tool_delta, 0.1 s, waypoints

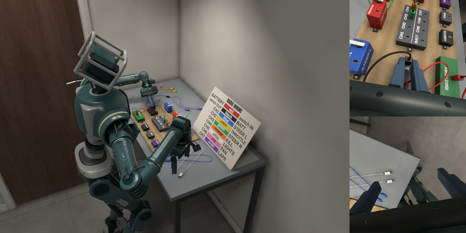R 23 903 945, -1 100 0, -48 0 -88, 110. L -146 1031 1624, 32 68 -66, -90 0 -44, 13. Base. Camera 1109, 0 57 82, 100 1 0

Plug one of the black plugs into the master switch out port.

R499500500500500499500 L501500499500500499487 B500500500
